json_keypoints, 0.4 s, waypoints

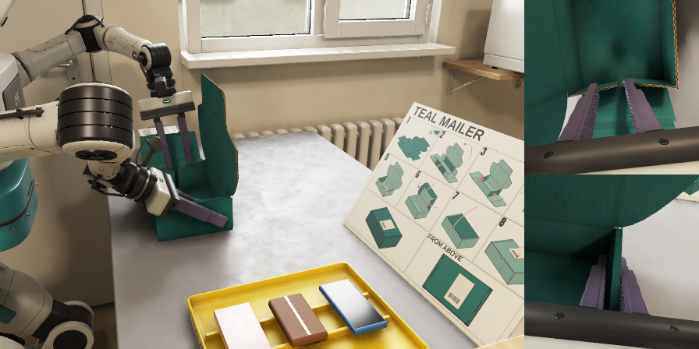R 509 -152 31, 83 1 -55, 0 -100 -1, 14. L 466 82 79, 12 -22 -97, -99 -4 -11, 39. Base. Camera 317 -999 500, 30 87 -39, 95 -32 0
{"right": {"points": [408.8, -153.0, 97.9, 508.7, -135.0, 31.6, 508.8, -169.4, 31.3]}, "left": {"points": [451.8, 108.4, 195.5, 436.7, 80.9, 76.0, 495.2, 83.2, 82.6]}, "base": [0.0, 0.0, 0.000]}

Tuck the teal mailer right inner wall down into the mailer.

{"right": {"points": [407.8, -156.1, 77.0, 510.1, -140.0, 14.0, 509.8, -173.6, 14.1]}, "left": {"points": [454.6, 108.9, 184.9, 436.8, 82.8, 65.4, 496.0, 85.1, 70.9]}}
